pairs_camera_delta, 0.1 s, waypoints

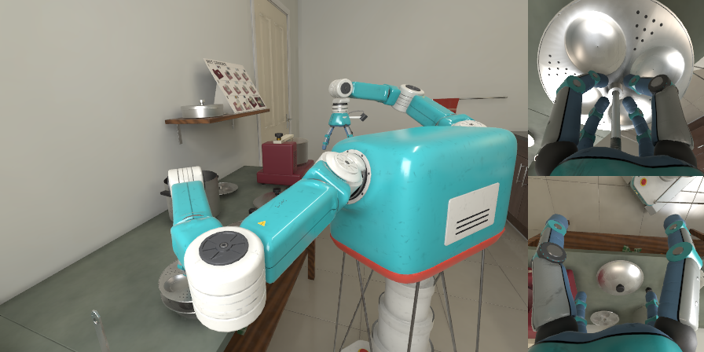R 299 -125 1048, 5 96 29, -89 17 -41, 126, tips 0 -73 123, 72 0 123, 0 72 123, -72 0 123. L -156 219 626, 5 95 29, 51 -28 81, 29, tips 0 21 123, 21 0 123, 0 -21 123, -21 0 123. Base. Camera 467, -5 -96 -29

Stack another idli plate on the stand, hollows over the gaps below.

R: position x=+0 y=+0 z=+0 | L: position x=-2 y=-48 z=-15 rotation rx=-0.1 ry=-0.1 rz=-0.1 grip=-1 index index_x=-1 index_y=+0 index_z=-1 middle middle_x=+0 middle_y=+0 middle_z=+0 ring ring_x=+1 ring_y=+0 ring_z=-1 | base forward=+0 left=+0 turn_left=+0.0
